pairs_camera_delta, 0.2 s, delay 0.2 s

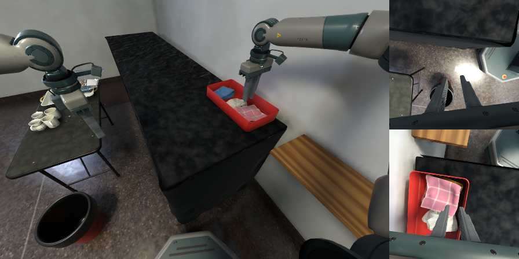R 253 -155 665, 5 68 74, -88 38 -29, 25. L -342 4 497, 0 69 72, 69 53 -50, 33. Base. Head -6 46. Camera 523, 0 -69 -72

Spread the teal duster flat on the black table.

R: position x=-19 y=+17 z=-27 rotation rx=-0.6 ry=-10.7 rz=-10.4 grip=+3 | L: position x=+20 y=-7 z=-2 rotation rx=-0.1 ry=+6.7 rz=+6.9 | base forward=+0 left=+0 turn_left=+0.0
